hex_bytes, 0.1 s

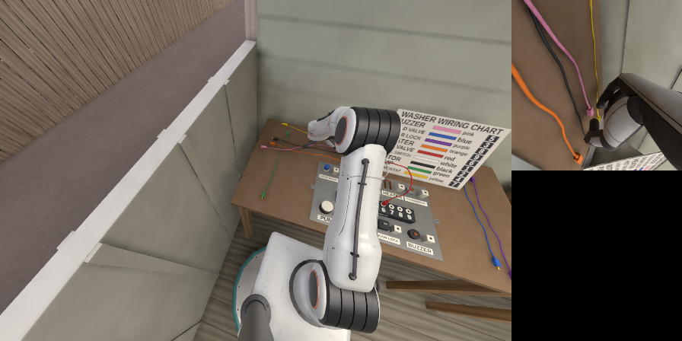R 485 728 641, 73 64 -23, 24 8 97, 15, tips 25 41 155, 25 92 157, 9 62 106, -14 57 94, -30 55 84. Base. Head 22 56. Camera 751, 0 83 55, 100 0 0

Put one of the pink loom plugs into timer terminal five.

83680582B800800800EB080080080080A7E8801800800800800800800800800800800800800800800
